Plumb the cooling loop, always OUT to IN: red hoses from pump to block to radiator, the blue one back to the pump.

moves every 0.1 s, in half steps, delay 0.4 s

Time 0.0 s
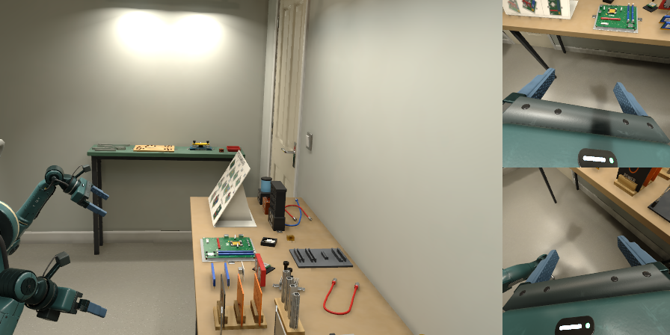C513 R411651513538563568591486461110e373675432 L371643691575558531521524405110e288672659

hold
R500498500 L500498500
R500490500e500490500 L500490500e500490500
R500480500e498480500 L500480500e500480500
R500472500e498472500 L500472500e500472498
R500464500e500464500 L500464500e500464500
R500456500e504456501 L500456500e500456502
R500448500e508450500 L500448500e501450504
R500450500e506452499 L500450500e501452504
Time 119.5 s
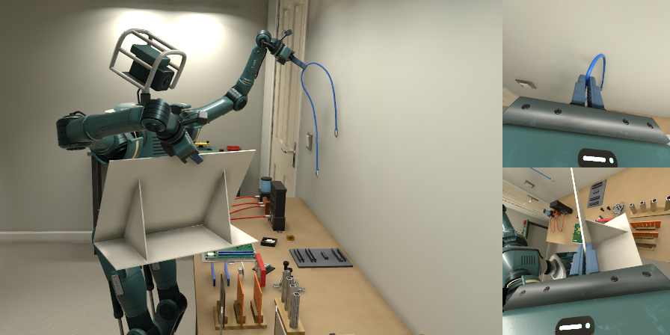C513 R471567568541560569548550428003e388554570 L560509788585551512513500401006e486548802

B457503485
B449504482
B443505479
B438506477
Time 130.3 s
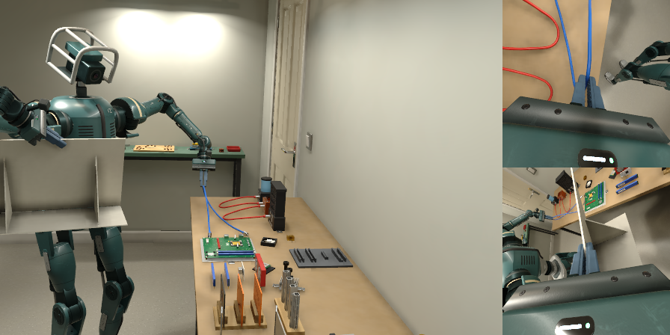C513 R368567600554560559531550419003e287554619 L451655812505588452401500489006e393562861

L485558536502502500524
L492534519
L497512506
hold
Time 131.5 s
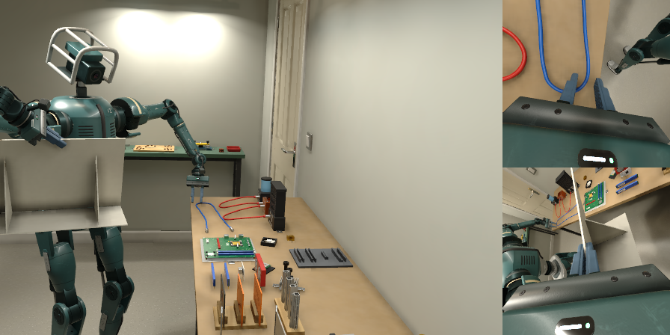C513 R368567600554560558531550419003e287554619 L442679830503589455400500493035e397569860

L563498412494482499500
L563504412494482499500
L559502415494484499500
L536500448496490499500
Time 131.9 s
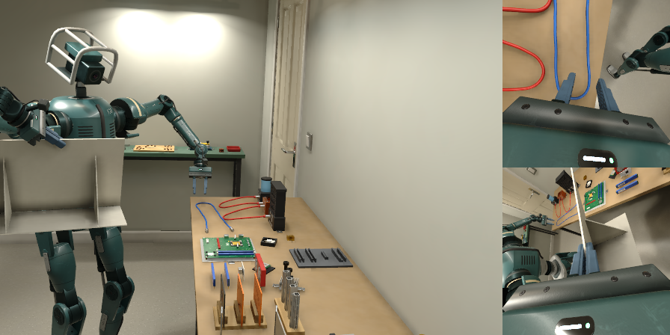C513 R368568600554560559531550419003e287554619 L448665822506589454401501488040e394564861

L514500482
L502500500500498498500
hold
hold
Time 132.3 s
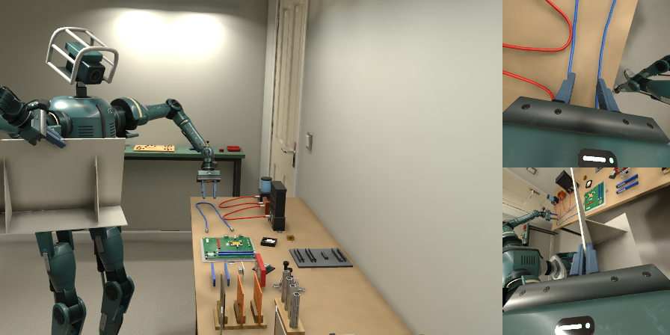C513 R368567600554560558531550419003e287554619 L462665803513586451403501475040e405569856

hold
hold
L500500500
hold
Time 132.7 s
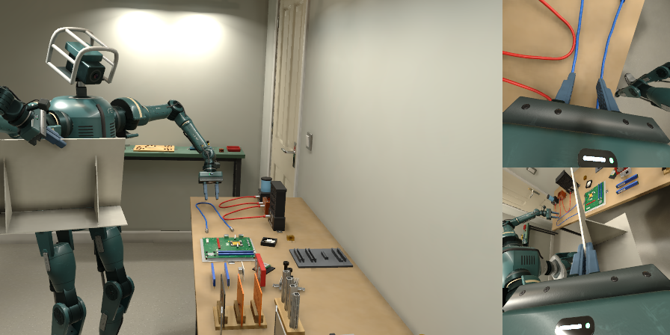C513 R368567600554560558531550419003e287554619 L464665801515586451404501473040e407569856

L502500498
hold
L500500500
hold
L514500480500496500500
L541502445498490500500
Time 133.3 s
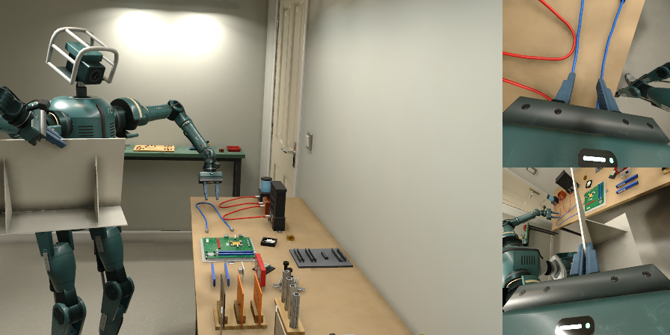C513 R368567600554560558531550419003e287554619 L464665800515586451404501473040e407570856

L558504419496484499500
L564504410494482499500
L566502411494482499500
L563502412494482497500
L563502414496482497500
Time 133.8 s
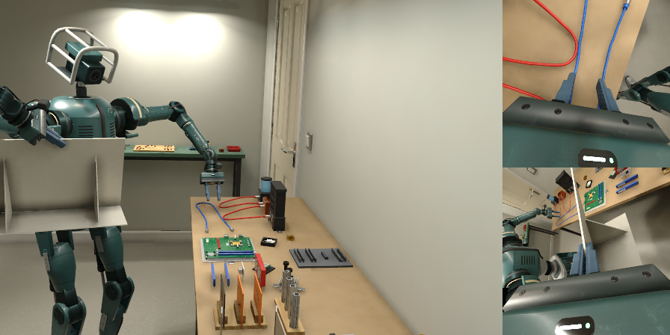C513 R368567600554560558531550419003e287554619 L468665795516586451405501470040e410572854

L565502413496482497500e555526437
L549502432496486499500
L525500466498492500500
hold
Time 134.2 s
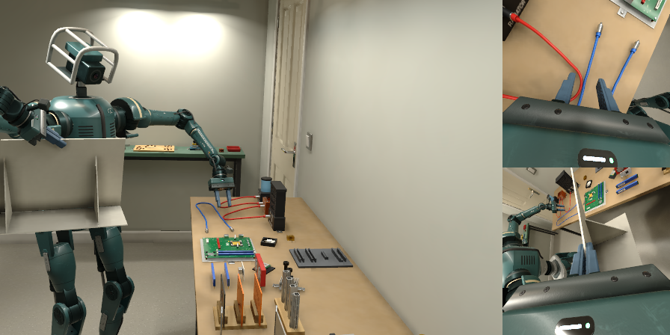C513 R368567600554560558531550419003e287554619 L482666776524583450409500458040e422580844

hold
hold
L493518462498516500500
L490538423498530500495
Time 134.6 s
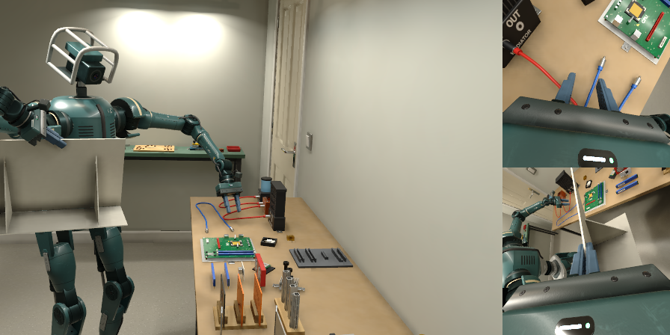C513 R368568600554560559531550419003e287554619 L492666762529582451414500449040e430584834

L493550417500528500500
L500554435500518498495
L503548462500508498500
L503536482
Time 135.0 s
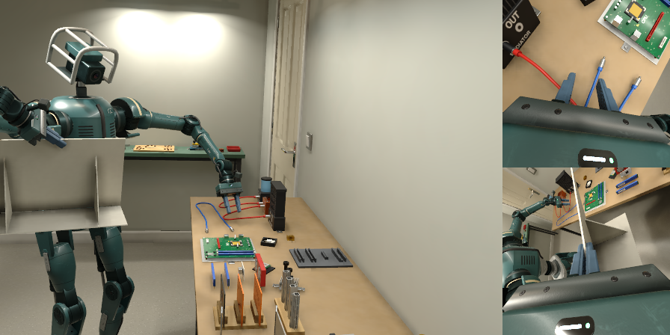C513 R368567600554560558531550419003e287554619 L492668759527582449412500453040e431585832

L501520494
hold
hold
L500504500500500502497
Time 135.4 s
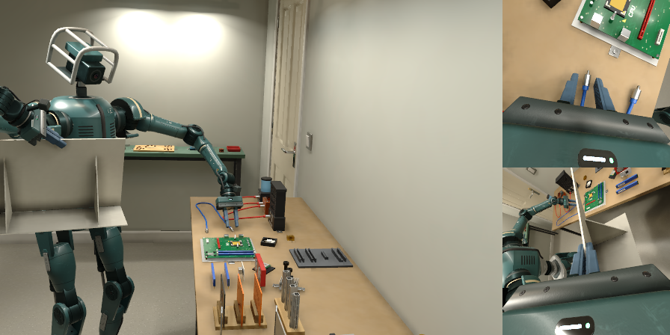C513 R368567600554560559531550419003e287554619 L492679745520582446406500466030e436594819

hold
hold
L498506500500502500473
hold
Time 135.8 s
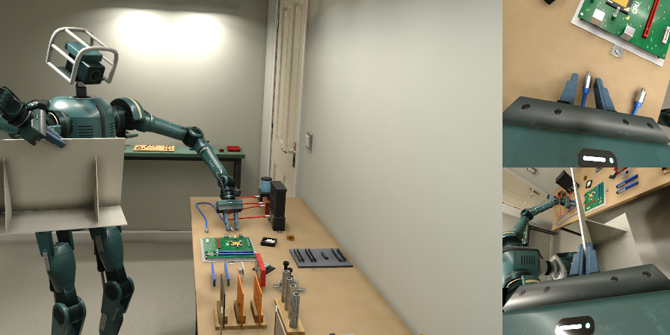C513 R368567600554560558531550419003e287554619 L492681744520582446406501466030e437596818

hold
hold
L498498500502498502500
L518466501502488502500
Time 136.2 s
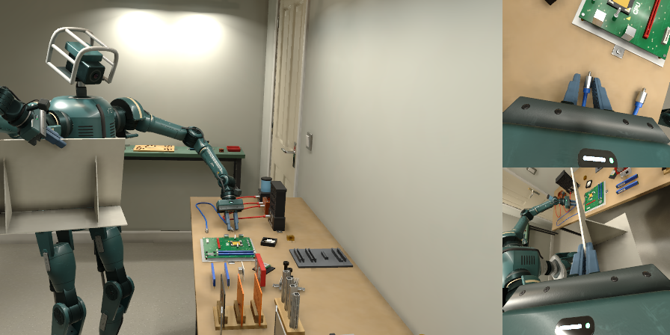C513 R368567600554560558531550419003e287554619 L493681744520581446406501466019e436596818

L542426506500476502500
L550406518500470500500
L549410534502468500500
L543422555500466500500
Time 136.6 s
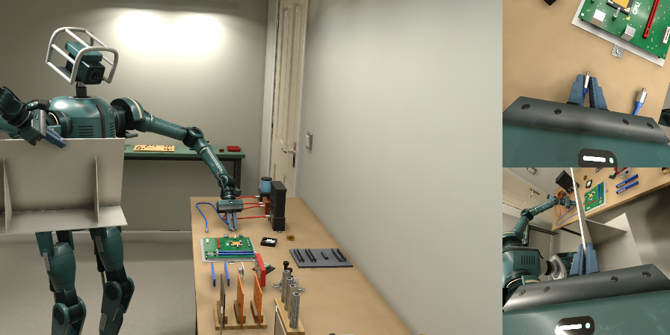C513 R368567600554560558531550419003e287554619 L492681744520582446406501466013e437596818

L537432574500464500500
L528442587500464500500
L526448590500464500500
L522454598500464500500
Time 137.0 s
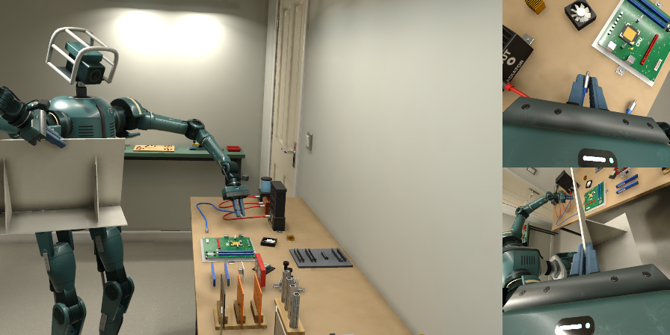C513 R368567600554560559531550419003e287554619 L501663748530582451415500448013e437586822

L517464603502464500500
L509476605500466500500
L502486608500468500500
L496496609500468500500
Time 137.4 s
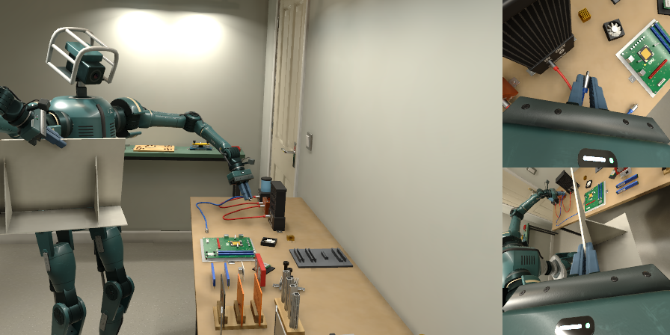C513 R368567600554560559531550419003e287554619 L508650766542582461432500427013e432579833

L492502608500470500500
L490508608502472500500
L488510608502472500500
L485510609500472500500
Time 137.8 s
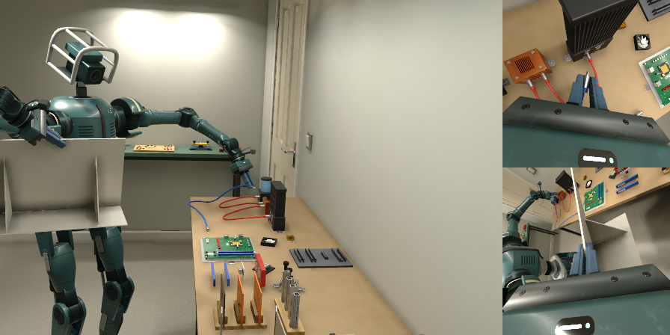C513 R368567600554560559531550419003e287554619 L510644789551582473453500412013e423576843

L485512611500470500500
Re502500498 L488516608500470500500e470498519
L489524604500470500500e477502514
L494540599500474500500e493504505
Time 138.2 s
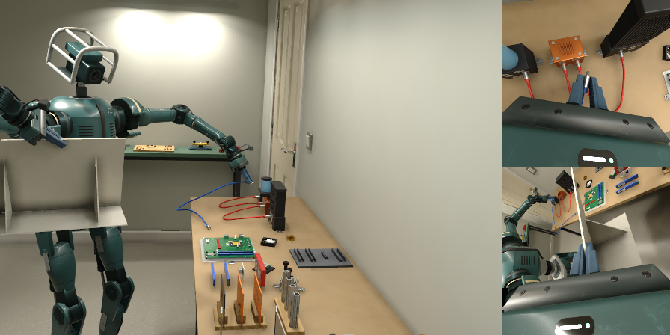C513 R368567600554560558531550419003e287554619 L507645812556582485474500404013e414573851

L495558591502478502500
L502574576502480500500
L507584562500482500500
L521580549500488502500
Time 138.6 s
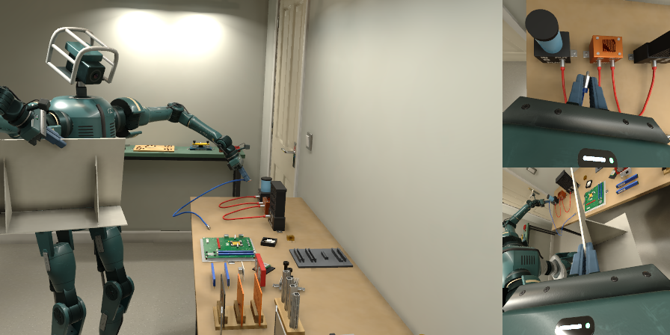C513 R368567600554560559531550419003e287554619 L504649836558581497496499400013e408572855

L534566537500492500500
L527538521500494498500
hold
hold
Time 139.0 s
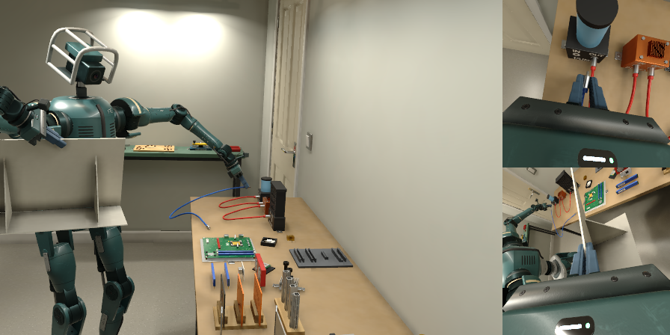C513 R368567600554560558531550419003e287554619 L504664853557582506511500401013e413575852

hold
hold
hold
L500502498
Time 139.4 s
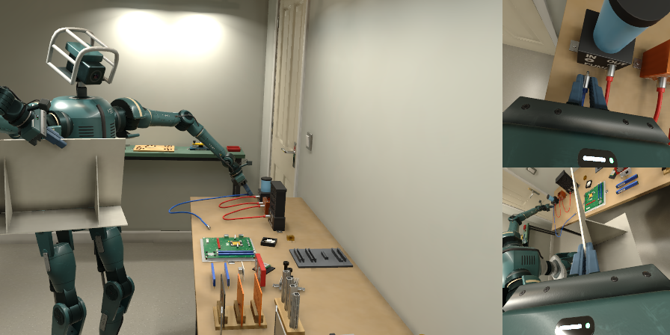C513 R368567600554560558531550419003e287554619 L509673858557582509516500401013e421580845

hold
hold
hold
L514500503500500502500
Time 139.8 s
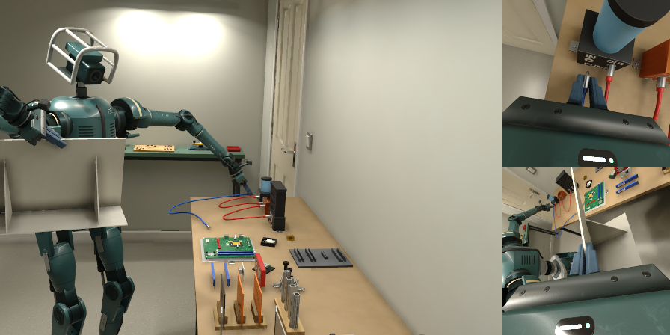C513 R368567600554560558531550419003e287554619 L509673858557582509516500401013e421580845

L528500505500502502500
L528500505
L520500504
L514500503500500498500
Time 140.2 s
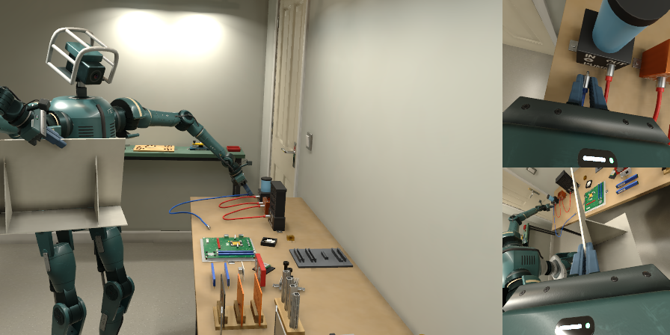C513 R368567600554560559531550419003e287554619 L509673858557582509516500401013e421580845

L514500503
L519498497501500496500
L520498500503500494500
L524498501515500497500
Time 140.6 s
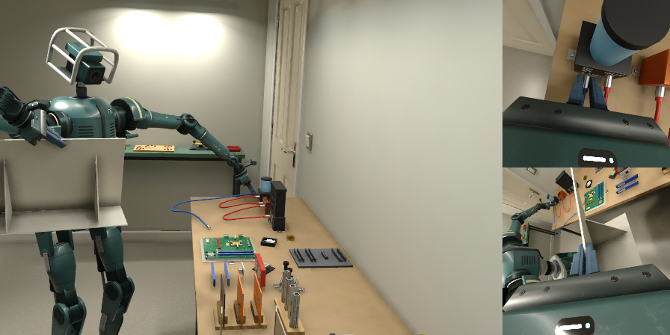C513 R368567600554560559531550419003e287554619 L514673859556582508515500401013e424584841

L526498501527500497500
L524498501509500494500
L523498498481500490500
L521500498467500490500
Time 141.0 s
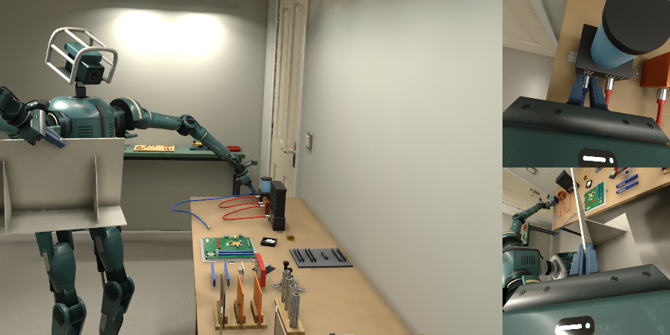C513 R367567600554560559532550419003e287554619 L515673860556582511515503401013e425585840

L521500498463498489500
L520500500481498490500
L520500500513500494500
L522498500533500498500
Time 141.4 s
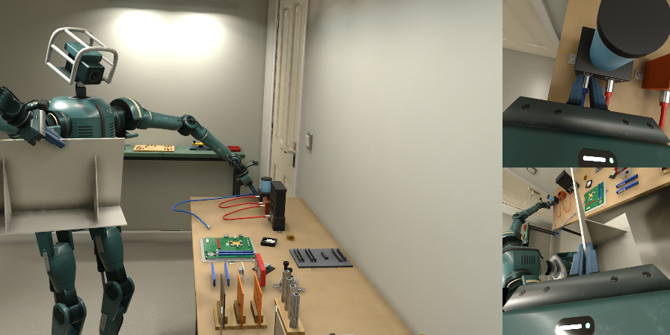C513 R367567600554560559532550419003e287554619 L516673860556582510515502401013e427585838

L522498500537500499500
hold
L523498498493500493500
L525500499471500490500
